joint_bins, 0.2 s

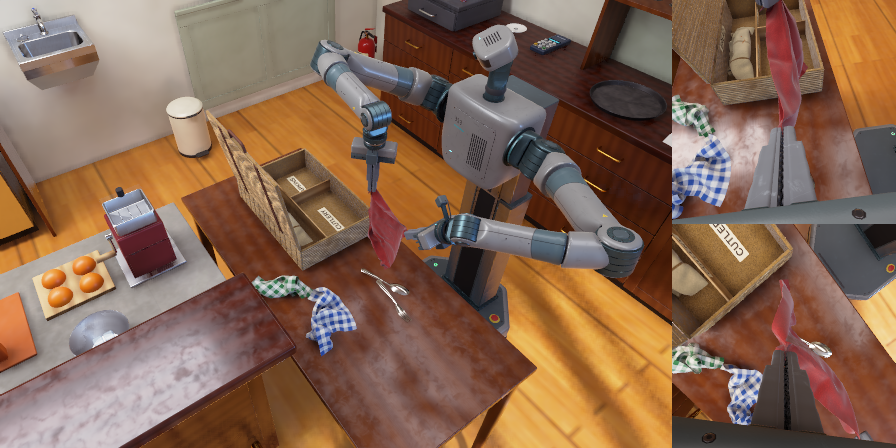R joints 118 21 -97 107 116 -87 41, 509 -34 382, 0 -1 -100, -67 74 0, 2. L joints 110 62 -107 120 -50 49 -47, 510 155 327, 0 -73 -69, -100 0 0, 2. Torso joints 784. Base. Camera 1255 864 1403, -39 -58 -71, -82 57 -1

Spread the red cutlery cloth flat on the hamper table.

131 129 122 129 130 133 152 0 137 123 126 127 123 137 140 0 128 128 128 128
